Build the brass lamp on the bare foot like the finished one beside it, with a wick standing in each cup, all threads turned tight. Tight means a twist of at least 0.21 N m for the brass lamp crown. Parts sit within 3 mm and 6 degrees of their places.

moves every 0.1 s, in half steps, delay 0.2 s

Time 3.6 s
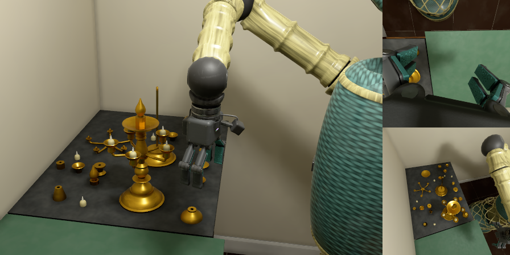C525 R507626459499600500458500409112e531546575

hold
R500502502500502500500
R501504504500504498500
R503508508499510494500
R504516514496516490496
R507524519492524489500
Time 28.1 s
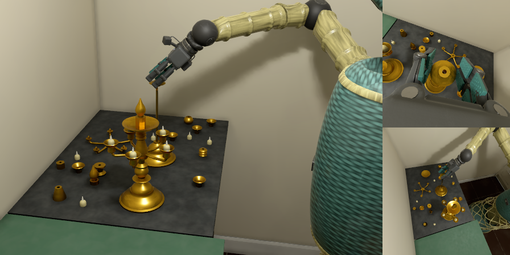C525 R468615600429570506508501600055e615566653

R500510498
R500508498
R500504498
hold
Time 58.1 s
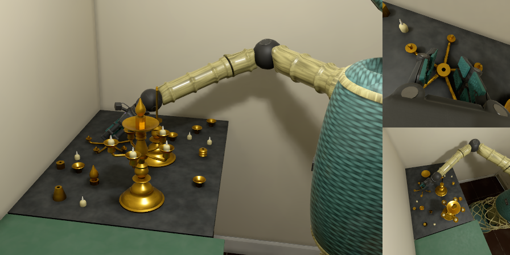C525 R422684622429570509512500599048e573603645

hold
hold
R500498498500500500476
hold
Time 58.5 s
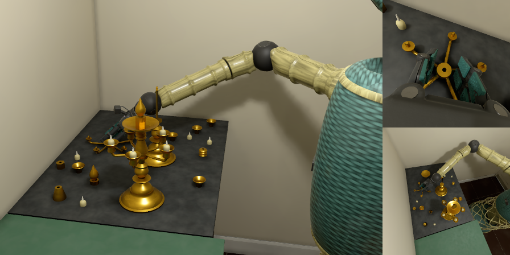C525 R421686622429570509512500599048e572605644

hold
R500500500
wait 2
R500496500
R500488500
R502472500e509494505
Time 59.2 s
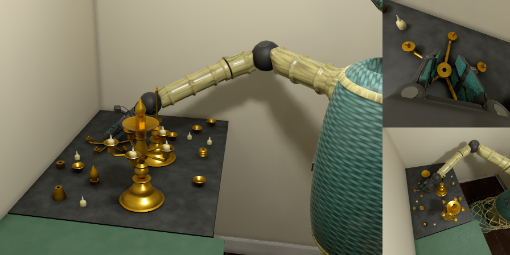C525 R421686622429570509512500599035e571605644

R506454499
R512436500500502500500
R516418499500504500500
R522402500
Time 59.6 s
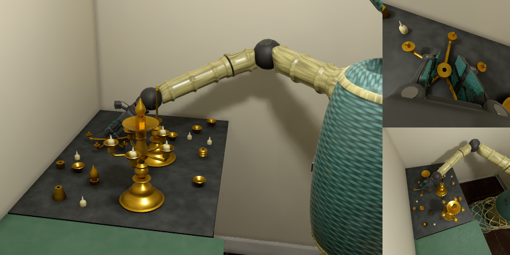C525 R422678623429570509513500599035e574601645

R527388502500504500500
R535378501500506500500
R539376494500508500500e542448511
R544376485500510500500
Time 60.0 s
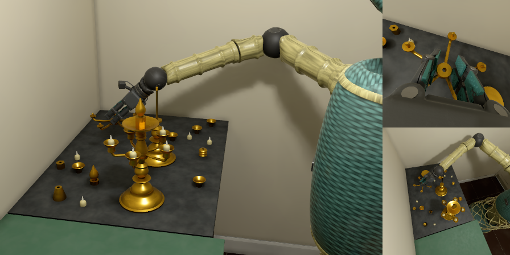C525 R428655623429570512517500599035e582589648

R547382478500512500500
R552384471502516500500
R559390462502518500500
R565404451500522500500
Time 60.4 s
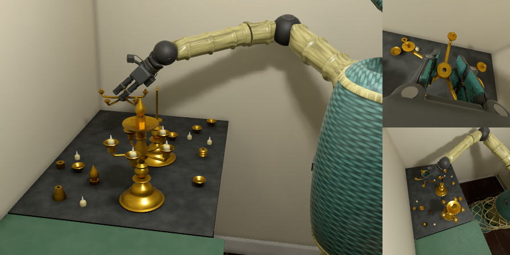C525 R438633620430570517524500597035e589580649

R570422442500526500500e521454493
R575442435500528500500e511462490
R578458431500530498500
R576474431500532498500
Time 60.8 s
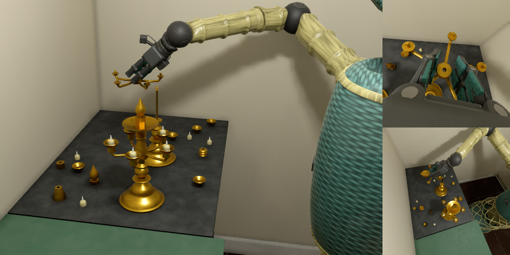C525 R455613608435569531543500590035e596567648

R569488436502530500500
R558500444502526500500
R549506454500522498500
R535506468500516498500
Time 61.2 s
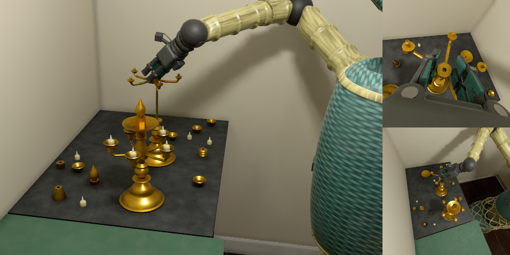C525 R468610596442569543560500580035e596561645

R525502478500512500500
R512500488
Re496506501
hold
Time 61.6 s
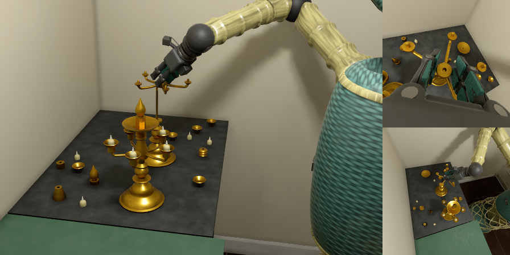C525 R476611589448569549569500573035e592557642

hold
R496496503
R493498507
R489500518
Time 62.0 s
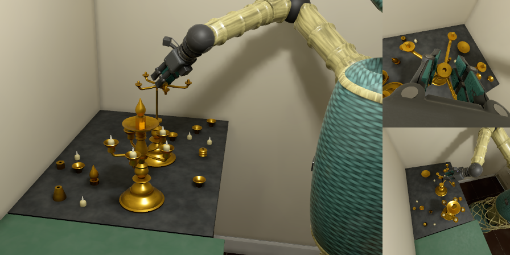C525 R475611590448570549569500573035e592558643

R484500529
R481500533
R483504531
R487506522
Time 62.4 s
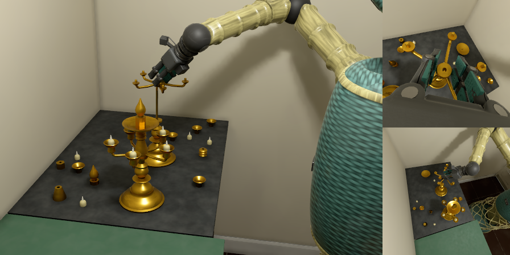C525 R472612596448570549569500573035e593559644

R494506513
R497506505
R498508500
R500508498
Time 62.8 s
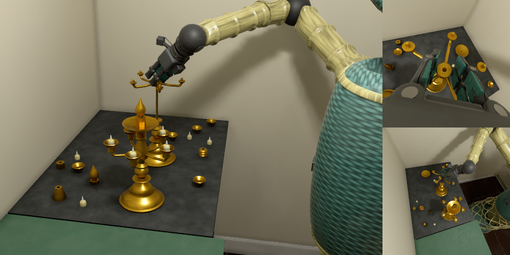C525 R470614599448570549569500573035e593561645

R502508498
R502506500
R502502498
hold
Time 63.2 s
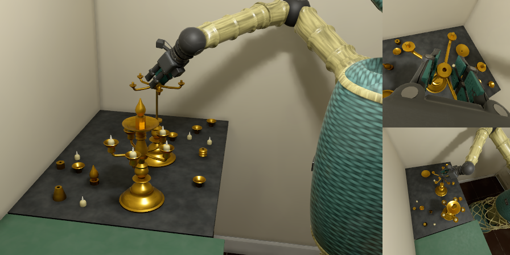C525 R469616600448570549569500573035e593562645

hold
hold
hold
R500502500
R500508498
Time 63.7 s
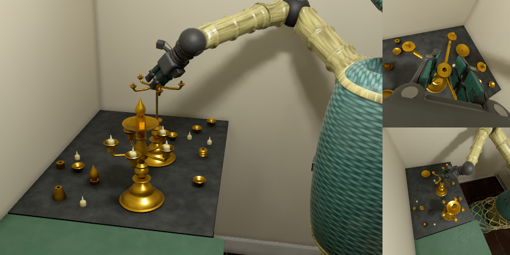C525 R470616599448570549569500573035e593562645

R502518498
R502528498
R502546500
R500568500
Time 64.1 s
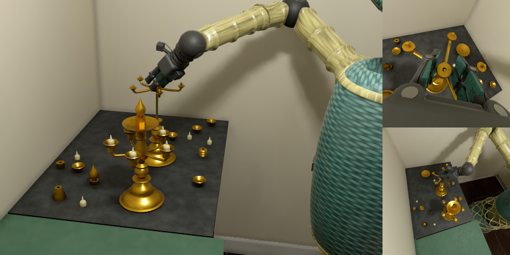C525 R470618599447569550569500573036e592563645

R498564500
R502562498e485532504
R502562498e485534504
R502556500
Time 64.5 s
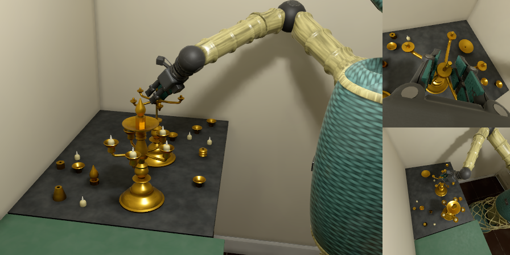C525 R469632599448569549569500573036e590567646

R502542498
R501530496
R502520498
R500514500500500500511
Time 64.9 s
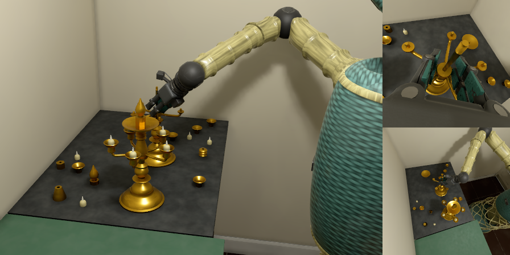C525 R470644599448569549569500573036e587574647

hold
hold
hold
hold
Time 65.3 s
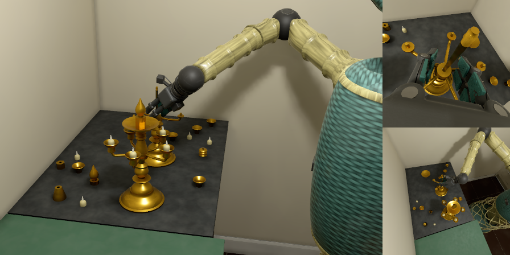C525 R469646599448569549569500573047e587575647

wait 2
R502496498
R502490498
R502478498500498502500
R502466498503496504500
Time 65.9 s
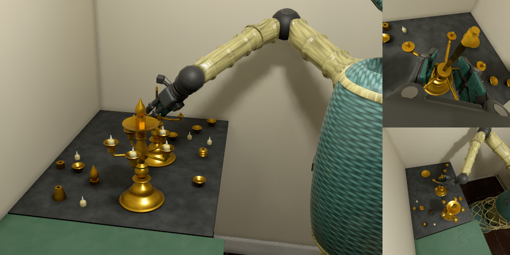C525 R470646599448570549569500573047e587574647

R502450498507490507500
R502436500510484511500
R502422502513478516500
R500410502515472520503
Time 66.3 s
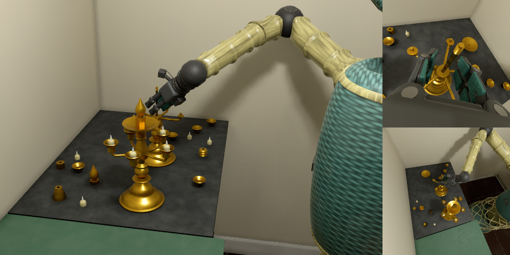C525 R470639599444567549566500575047e590572647

R496406499516464524500e574502523
R487408496515460528503
R476420488511458529500
R462434478508458525500
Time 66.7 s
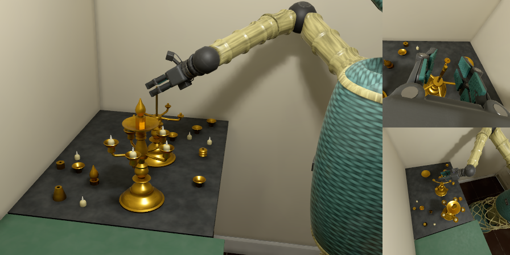C525 R470617599423550539545500589050e607570652

R444450464505456521500
R430466452503456518503
R418488440500456512500
R408506432499458506500
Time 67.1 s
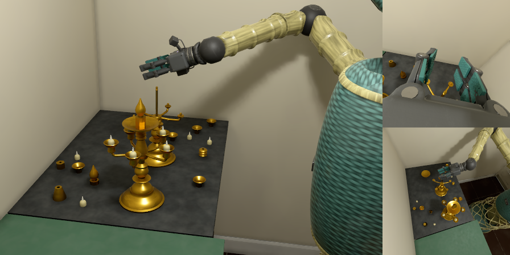C525 R460604593407533514515500599053e610572654

R408526430498458502500
R414540429500458498500
R422556429501460494500
R428570430501462492503
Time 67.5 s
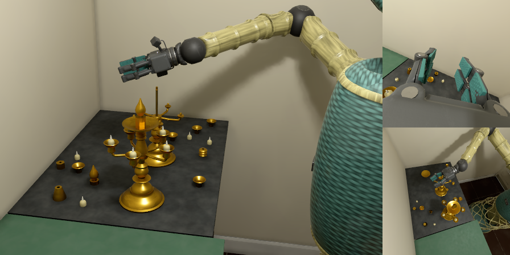C525 R443605581405530488487500599053e599572650

R435584433503462491500
R441594436504462489504
R446600438506462487500
R446602438506464487500
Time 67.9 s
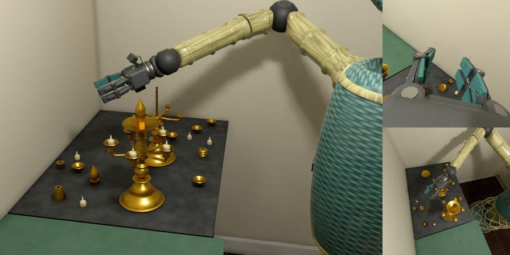C525 R426622564416536459456499590057e574563636

R447602437508464489500
R450602441510464488500
R450600443511466490500e391534404
R450594441511466492503e401552411
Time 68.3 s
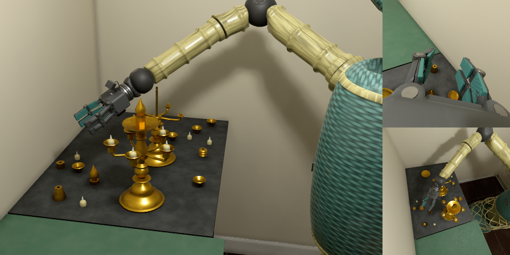C525 R414644551435546439432500573058e548559613

R457586448509470492500
R464574455509474492500
R472560464508480497500
R477544471506484499500
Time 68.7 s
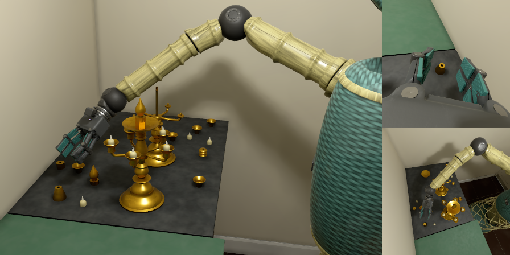C525 R405662540453553430417500556061e533568599

R485530482504490497500
R490516487504494497500
R495506495
hold
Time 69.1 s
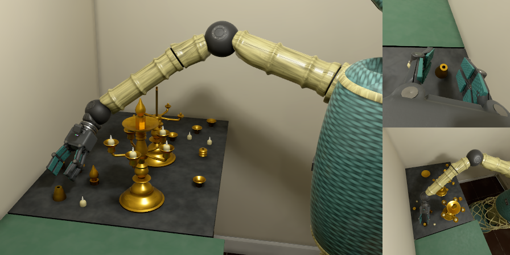C525 R400673534464558427410500545061e523578587

hold
hold
R500500498500496502500
R497502496500490502500
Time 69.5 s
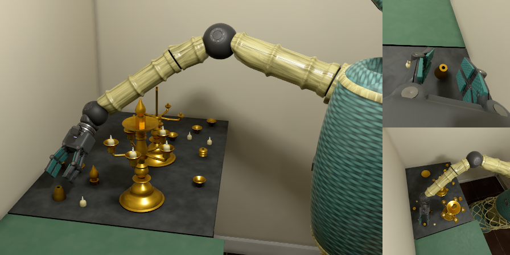C525 R399674533465558427410500544061e522579586

R497510494498484500500
R495516493500480500500
R494528489500480500500
R494536485500482500500
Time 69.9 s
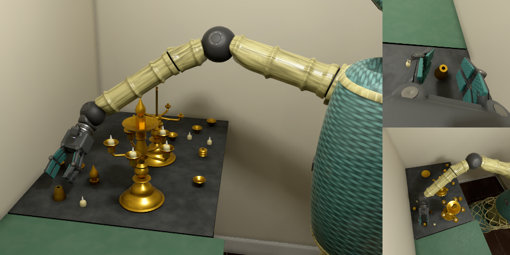C525 R399675532471558424406500535061e520585583

R496542486500490500500
R496540488
R498532490
R499524492500500500500
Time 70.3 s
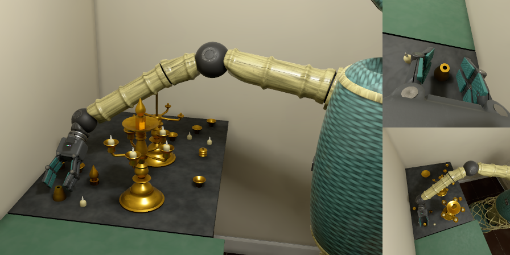C525 R398684530479558421403500525061e516596578

R499512496
hold
hold
R500504498500500500469
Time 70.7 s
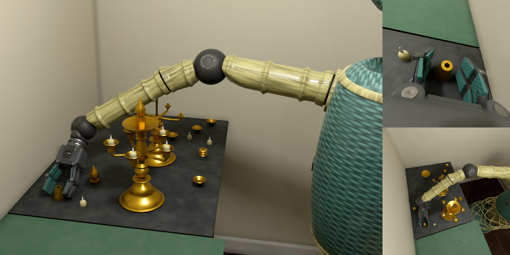C525 R397687529479558421403500525061e516598577

hold
hold
hold
hold
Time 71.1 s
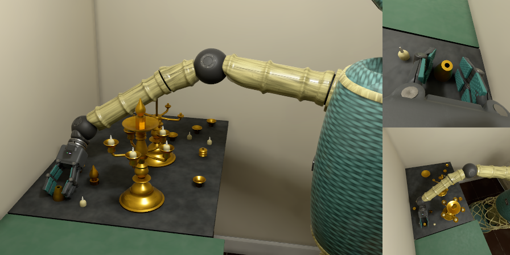C525 R397687529479558421403499525041e516598578

hold
R502500498
R504494499500500498500
R509480503500506498500
R514460510500512500500
